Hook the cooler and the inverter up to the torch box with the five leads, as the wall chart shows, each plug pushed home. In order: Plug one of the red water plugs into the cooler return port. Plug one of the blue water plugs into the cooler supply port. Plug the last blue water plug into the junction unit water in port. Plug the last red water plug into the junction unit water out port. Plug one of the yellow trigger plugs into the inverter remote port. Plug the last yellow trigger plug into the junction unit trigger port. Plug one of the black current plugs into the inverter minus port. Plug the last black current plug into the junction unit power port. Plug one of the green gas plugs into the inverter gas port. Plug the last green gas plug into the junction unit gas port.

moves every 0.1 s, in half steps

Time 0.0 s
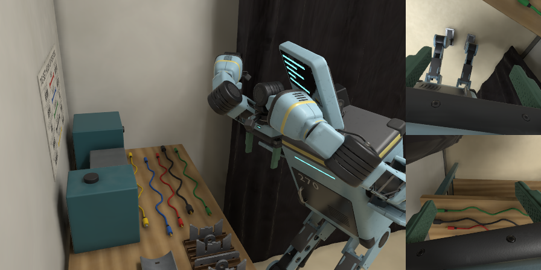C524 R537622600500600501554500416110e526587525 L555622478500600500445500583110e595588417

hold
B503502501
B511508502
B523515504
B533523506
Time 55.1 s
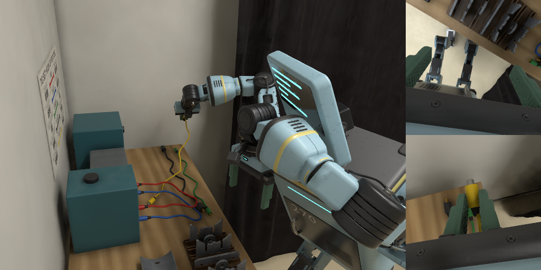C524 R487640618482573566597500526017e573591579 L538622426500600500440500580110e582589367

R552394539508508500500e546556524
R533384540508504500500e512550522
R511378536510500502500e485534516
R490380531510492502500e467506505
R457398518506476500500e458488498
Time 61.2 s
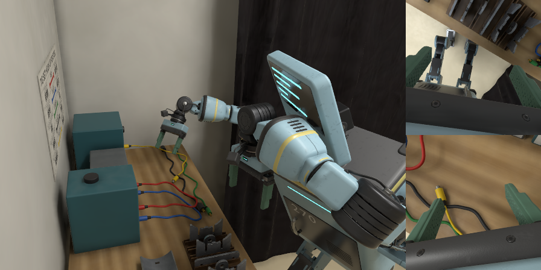C524 R471662564467579449416499554085e565631590 L538622426500600500440500580110e582588367

R584520443497464500500e547514501
R559514461496474498500e531510499
R529508479499486499500e513504499
Re503502500
R501498499
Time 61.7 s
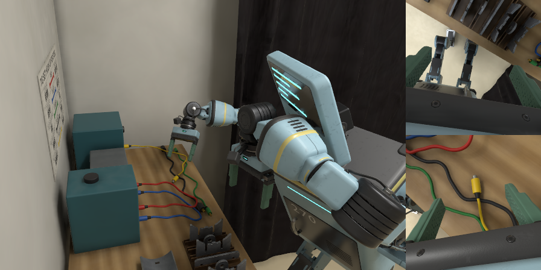C524 R484665555477579443407499537085e572633590 L538622427500600500441499580110e582588367

hold
R500504497499500499481
R495518488
R488534478500504500460
R485546468500506500472
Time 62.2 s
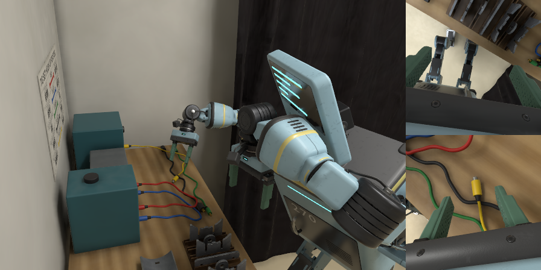C524 R483669552477579443407500537052e572634590 L538622426500600500440500580110e582588367

R485556465500506500478e489512499
R487562468500504500500e489514499
R491562478500504500500e494514500
R496548490e497512500
R499534499
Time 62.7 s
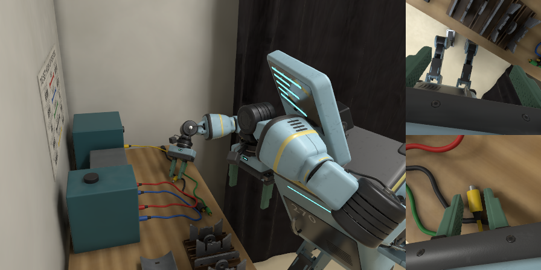C524 R480684545475579444409500541030e569637590 L538622427500600500441500580110e582588367

R500518500
R500506500
R500504500
R500504500500500500470
hold
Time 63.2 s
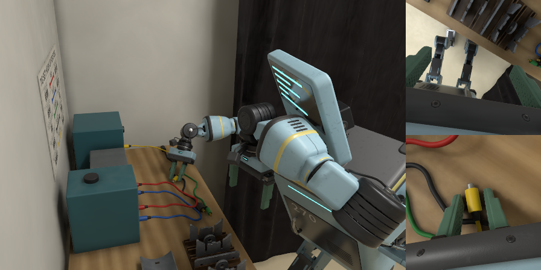C524 R480686545474579444409500541023e569637590 L538622426500600500441500580110e582588367

hold
hold
hold
hold
R501482499
R501456499
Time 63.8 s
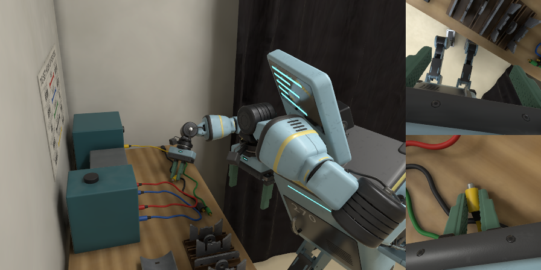C524 R480684545475579444409500541017e570637590 L538622426500600500440500580110e582588367

R496420498e499484501
R490400498500506500500e489480499
R463414495501524499500e479476500
R438438491501544499500e470472500
R423464492500554500500e463470498
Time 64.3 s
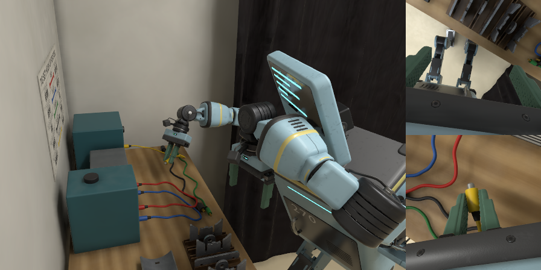C524 R470663544464579451420501560017e565631590 L538622427500600500441500580110e582588367

R418488493500556500500e459474496
R417502494501558501500e451472493
R420516494501560501500e449474492
R424530493501556501500e444480489
R430538494503550500500e438488486
